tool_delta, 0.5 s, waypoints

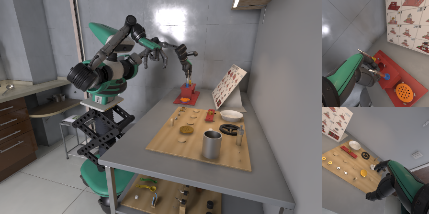R -29 118 900, 5 100 -1, 95 -5 -29, 79, tips 15 0 124, 24 93 126, 7 94 125, -10 40 66, -21 39 60. L 203 253 1363, 0 100 0, -53 0 -85, 8, tips 15 -35 124, 24 -58 125, 6 -57 124, -9 -40 61, -21 -39 55. Base. Camera 447, 0 35 94, 100 0 0

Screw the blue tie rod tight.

R501500500500500500501t500500500i500501500m500501500r500500500l500500500 L500499500500500639492t502481493i498511496m500506497r499499496l500499497 B500500500
